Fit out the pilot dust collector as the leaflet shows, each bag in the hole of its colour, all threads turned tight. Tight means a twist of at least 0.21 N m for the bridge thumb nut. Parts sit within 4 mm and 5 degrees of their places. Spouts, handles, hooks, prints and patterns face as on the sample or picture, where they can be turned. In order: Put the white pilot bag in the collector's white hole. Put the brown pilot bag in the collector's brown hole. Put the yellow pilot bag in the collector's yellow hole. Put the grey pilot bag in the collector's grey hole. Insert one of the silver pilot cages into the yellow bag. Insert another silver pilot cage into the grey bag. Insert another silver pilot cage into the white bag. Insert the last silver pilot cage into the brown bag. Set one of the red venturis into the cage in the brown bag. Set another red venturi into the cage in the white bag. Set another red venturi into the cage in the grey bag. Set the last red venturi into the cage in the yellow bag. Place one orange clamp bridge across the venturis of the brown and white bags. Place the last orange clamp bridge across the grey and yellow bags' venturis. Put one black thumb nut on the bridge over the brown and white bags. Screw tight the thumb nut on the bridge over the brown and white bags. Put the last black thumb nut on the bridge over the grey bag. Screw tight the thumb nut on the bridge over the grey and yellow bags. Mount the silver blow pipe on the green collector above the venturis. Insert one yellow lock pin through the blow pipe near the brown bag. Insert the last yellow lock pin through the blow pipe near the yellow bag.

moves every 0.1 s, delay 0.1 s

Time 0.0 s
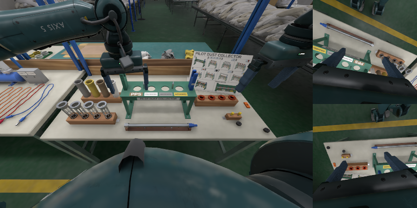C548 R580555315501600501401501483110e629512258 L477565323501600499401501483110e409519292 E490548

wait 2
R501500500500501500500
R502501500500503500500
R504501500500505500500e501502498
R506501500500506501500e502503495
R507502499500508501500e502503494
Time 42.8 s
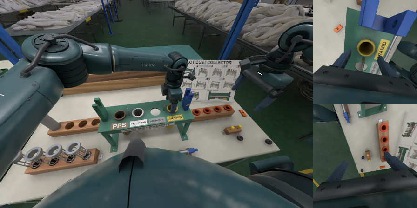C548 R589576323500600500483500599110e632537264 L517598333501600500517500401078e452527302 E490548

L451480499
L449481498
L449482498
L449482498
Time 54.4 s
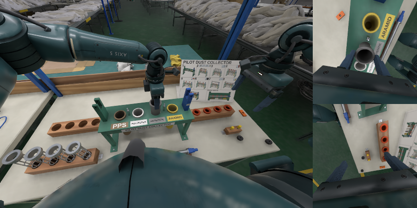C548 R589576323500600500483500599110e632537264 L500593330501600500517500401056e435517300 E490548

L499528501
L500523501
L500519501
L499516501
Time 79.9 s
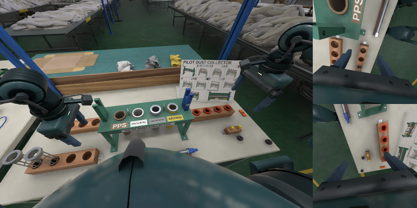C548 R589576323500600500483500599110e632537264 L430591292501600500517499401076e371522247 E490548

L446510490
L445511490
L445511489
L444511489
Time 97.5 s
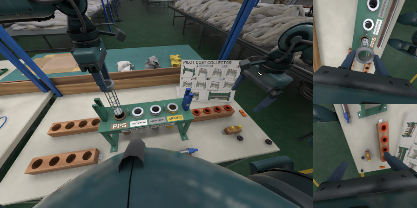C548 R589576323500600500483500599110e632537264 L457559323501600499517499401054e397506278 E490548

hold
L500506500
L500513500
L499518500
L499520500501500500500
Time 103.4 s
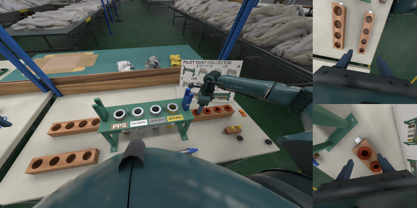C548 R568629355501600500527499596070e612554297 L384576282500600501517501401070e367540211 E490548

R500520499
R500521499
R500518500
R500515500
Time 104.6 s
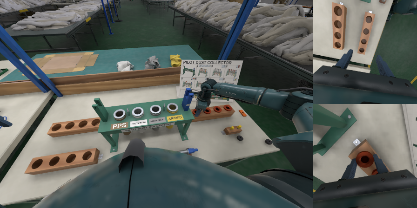C548 R568640354500600500528500596050e609558298 L384576282500600501517501401070e367540211 E490548

hold
R500498500
R500490500
R500480500
R500467500
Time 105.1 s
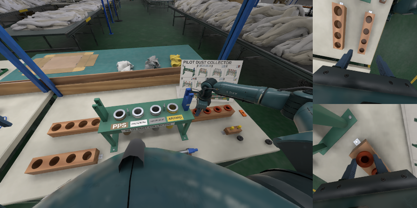C548 R568638354500600500527500596049e610558297 L384576282500600501517501401070e367540211 E490548

R499458501
R496451502
R490449503
R482449505
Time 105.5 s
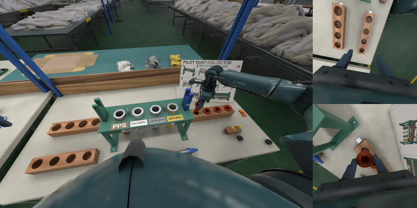C548 R567620355500600501528499596049e612552297 L384576282500600501517501401070e367540211 E490548

R474450507
R469454508e482485519
R466457508e478485521
R462460506e476484521
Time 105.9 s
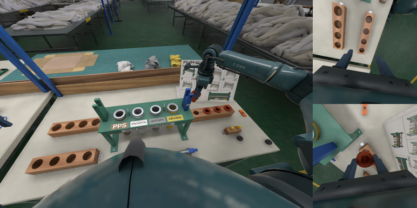C548 R555599358500600500528500596049e608546302 L384576282500600501517501401070e367540211 E490548

R458464503
R453469497
R451476490
R449483484
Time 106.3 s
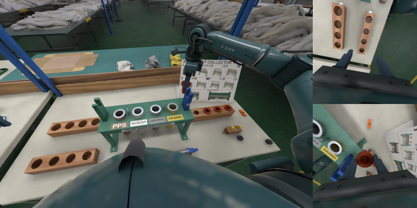C548 R537584358500600500528500596049e597539311 L384575282500600501517501401070e367540211 E490548

R449487481
R448488480
R448489478
R449490478
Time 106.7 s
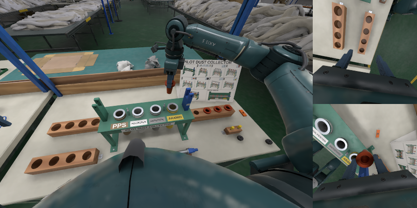C548 R515578350500600500528500596049e583537317 L384575282500600501517501401070e367540211 E490548

R450491478
R449491477
R449493477
R448494477
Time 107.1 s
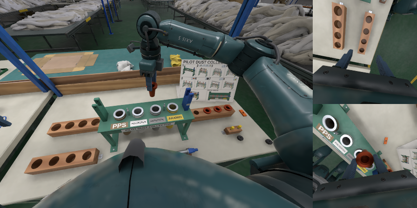C548 R493574340500600500528500596049e567534321 L384575282500600501517501401070e367540211 E490548

R449496477500500500500
R449500477
R450505477
R453512478
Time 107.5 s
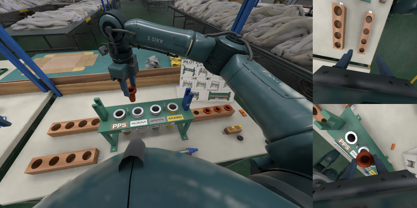C548 R471574331500600500528500596049e547532321 L384575282500600501517501401070e367540211 E490548

R460519481
R475522488
R488520495
R497512499
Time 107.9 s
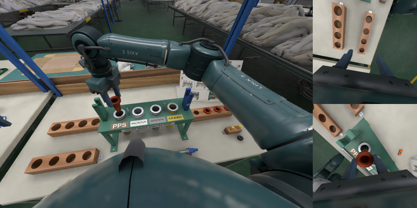C548 R457581324500600500528500596049e532535318 L384575282500600501517501401070e368540211 E490548

hold
hold
hold
R500505501
R499511501
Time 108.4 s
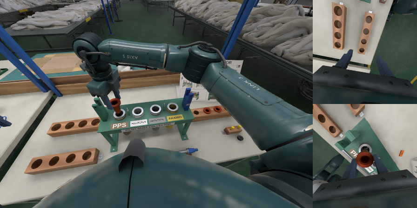C548 R457584324499600500528500596049e531536318 L384575282500600501517501401070e367540211 E490548

R499516500501500500500
R500517500
R501520500
R500523500
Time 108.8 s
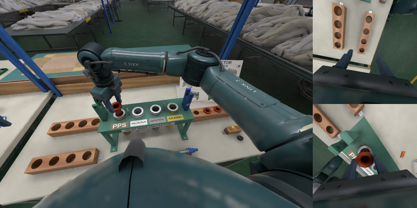C548 R457590324499600501528499596049e532539318 L384575282500600501517501401070e367540211 E490548

R500522500
R500518500
R500515500
R500513500
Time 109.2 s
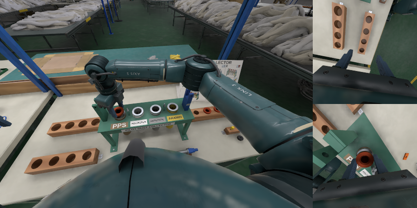C548 R457599324499600501528499596049e532544318 L384575282500600501517501401070e367540211 E490548

hold
R500501500
R500500500
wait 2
R500500500500500500514
hold
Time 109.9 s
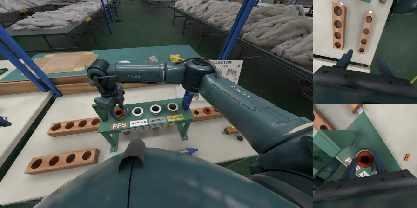C548 R456601324499600501528499596049e532545318 L384575282500600501517501401070e367540211 E490548

hold
hold
R500496500500500500506
R500488500
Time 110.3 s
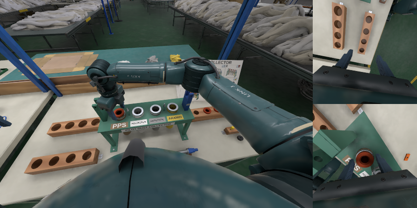C548 R456601324499600501528499596063e532545318 L384575282500600501517501401070e367540211 E490548

R504482502
R513481506
R525481513500499500500
R536480520
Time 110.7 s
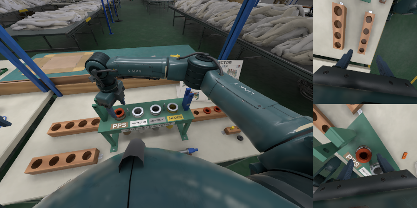C548 R459595325499600501528499596069e534542319 L384575282500600501517501401070e368540211 E490548

R544481524500499500500
R547484525500499500500
R548488525500498500500
R549491526
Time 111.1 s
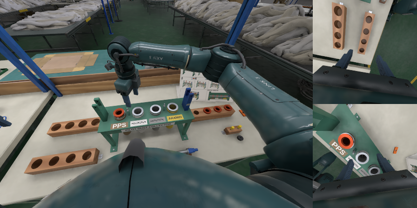C548 R476587334499600501526499596069e551538322 L384575282500600501517501401070e367540211 E490548

R549494527499498499500
R549498528499497499500
R548502528500496500500
R549507527500495500500
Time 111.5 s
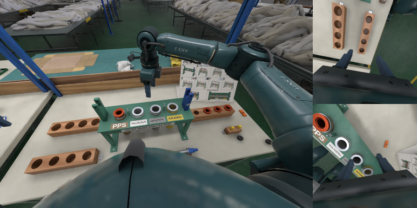C548 R497585346499600501523500597069e568537321 L384575282500600501517501401070e367540211 E490548

R549510525500495500500
R549514523500495500500
R549517521500494500500
R549520518500493499500
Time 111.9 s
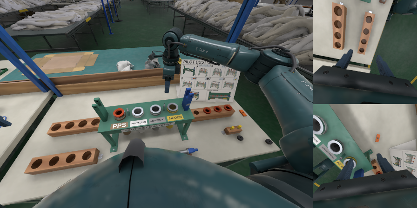C548 R518589357499600501516500599069e583540317 L384575282500600501517501401070e367540211 E490548

R549522515501492499500
R549525511501492500500
R550526506500492500500
R550527502500491500500
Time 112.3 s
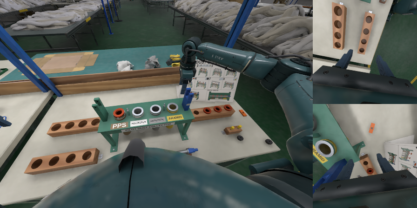C548 R539598363500600501505499600069e595543312 L384575282500600501517501401070e367540211 E490548

R549527500500491500500
R548529497500492500500
R547529495500494500500
R547530493500495500500
